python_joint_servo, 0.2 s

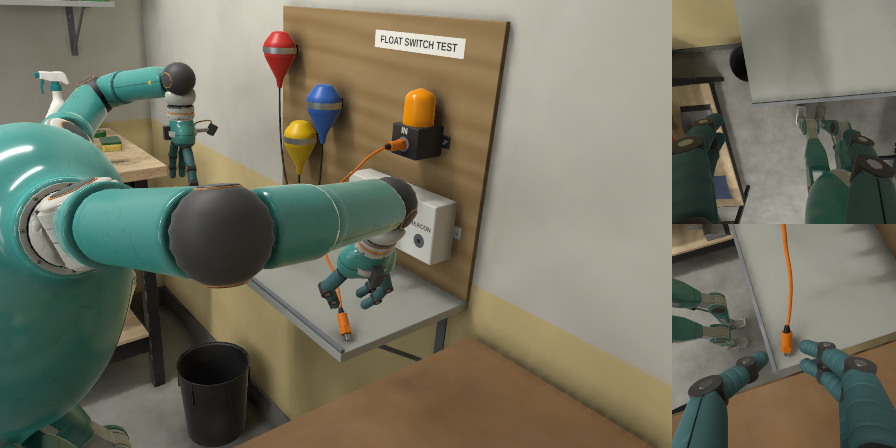R joints 132 105 -112 112 129 -63 29, 444 -302 88, 6 47 -88, 99 -13 0, 33, tips 0 -26 146, 12 25 147, -12 25 147. L joints 74 96 -22 135 -66 101 -25, 334 285 130, 0 0 -100, 0 -100 0, 126, tips 0 75 145, 12 -74 147, -12 -74 147. Torso joints 404. Base. Camera 18 -983 545, 46 80 -38, 87 -49 4
right.servo_j([2.302, 1.828, -1.947, 1.960, 2.244, -1.101, 0.508])
right.gripper.move(0.033)
right.move_thumb(0.000, -0.026, 0.146)
right.move_index(0.012, 0.025, 0.147)
right.move_middle(-0.012, 0.025, 0.147)
left.servo_j([1.284, 1.668, -0.381, 2.359, -1.158, 1.770, -0.431])
left.gripper.move(0.126)
left.move_thumb(0.000, 0.075, 0.145)
left.move_index(0.012, -0.074, 0.147)
left.move_middle(-0.012, -0.074, 0.147)
torso.move(0.404)
base.move(0.000, 0.000, 0.000)

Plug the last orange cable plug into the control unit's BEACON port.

right.servo_j([2.270, 1.834, -1.961, 1.983, 2.237, -1.023, 0.547])
